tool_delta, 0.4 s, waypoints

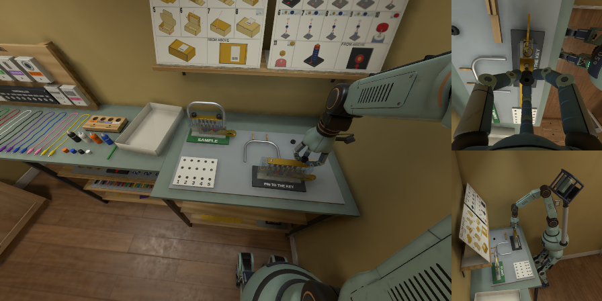R 297 469 316, 0 100 1, -55 1 -84, 20, tips 0 -18 146, 16 9 145, -15 9 145. Base. Camera 665, 0 80 60, 100 0 0

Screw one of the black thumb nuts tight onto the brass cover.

R507495504500500501486t500515493i484488490m516489490 B499500500
